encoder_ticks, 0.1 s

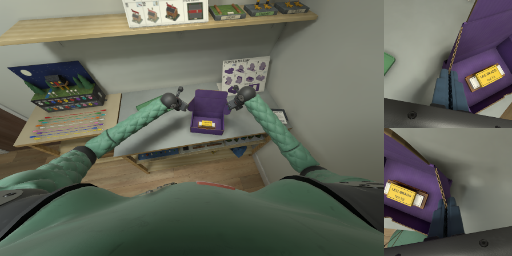R joints 13 38 -23 115 38 -86 9, 691 -286 196, 32 13 -94, 41 -91 1, 2. L joints 30 33 -54 112 32 -62 17, 718 14 207, 48 -44 -76, -68 -73 -1, 2. Torso joints 945. Base. Camera 130 -4 889, 51 -2 -86, -3 -100 0
2194,2483,1783,3351,2477,1067,2151,2,2392,2424,1433,3321,2413,1348,2236,2,945,0,0,2048

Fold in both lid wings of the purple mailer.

2180,2441,1790,3367,2389,1032,2291,0,2346,2370,1454,3341,2255,1270,2387,0,946,0,0,2048
